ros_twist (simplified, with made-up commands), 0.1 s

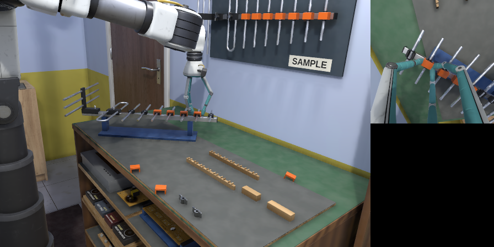R 655 -14 117, 1 -1 -100, -72 69 -1, 17, tips 0 -34 201, 5 3 198, -4 3 198. Base. Camera -85 -903 453, 59 75 -32, 79 -61 2

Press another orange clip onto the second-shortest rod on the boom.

twist: {linear: {x: -0.003, y: 0.003, z: -0.010}, angular: {x: 0.00, y: 0.00, z: 0.00}}
gripper: {position: 0.016}
thumb: {thumb_x: 0.000, thumb_y: 0.000, thumb_z: 0.000}
index: {index_x: 0.000, index_y: 0.000, index_z: 0.000}
middle: {middle_x: 0.000, middle_y: 0.000, middle_z: 0.000}
cmd_vel: {linear: {x: 0.000, y: 0.000}, angular: {z: 0.00}}
